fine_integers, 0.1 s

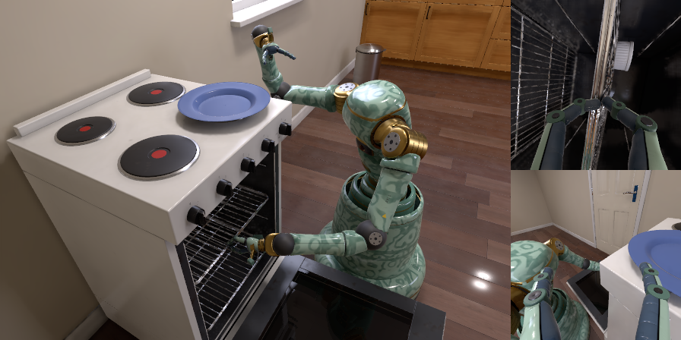R 367 -162 440, -7 97 -21, 100 7 0, 83, tips 0 -50 96, 0 49 97. L 625 153 -5, 87 -43 -24, 22 -10 97, 1, tips 0 11 94, 0 0 89. Camera 681 842 783, -17 -79 -59, -97 24 -5
36664,-16247,43989,-13076,-14028,-10463,8320,0,-4950,9645,0,4899,9687,62528,15319,-478,15954,9953,7728,86,0,1141,9414,0,-35,8948

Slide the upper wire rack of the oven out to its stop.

36570,-16056,44024,-13080,-14028,-10458,8320,0,-4950,9645,0,4898,9687,63767,14770,-418,15943,9932,7739,1953,0,1367,9669,0,-1239,9675
